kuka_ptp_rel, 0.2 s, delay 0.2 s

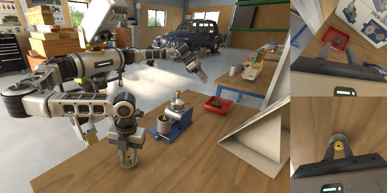R joints 88 39 -91 83 -91 88 -75, 515 -207 903, 0 0 -100, 88 48 0, 27. L joints 82 70 -68 113 -125 80 58, 527 363 1047, 68 20 -71, 29 -96 0, 50. Torso joints 377. Base. Camera 806 -445 1317, -60 67 -43, 74 67 0

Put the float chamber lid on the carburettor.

R: PTP_REL {A1 1.54, A2 -1.57, A3 0.74, A4 -0.31, A5 1.01, A6 1.95, A7 -4.81}
R: GRIP(0.4)
L: PTP_REL {A1 -0.02, A2 0.03, A3 -0.01, A4 -0.03, A5 0.01, A6 -0.06, A7 -0.02}
